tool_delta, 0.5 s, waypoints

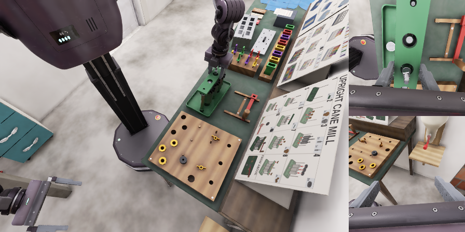R -370 553 26, 82 57 -4, -5 0 -100, 110. L 144 601 580, 0 100 0, 81 0 -58, 48. Base. Camera 766, -8 86 51, 100 9 0

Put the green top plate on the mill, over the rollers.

R500500500500500500500 L501501509500500500488 B500500500
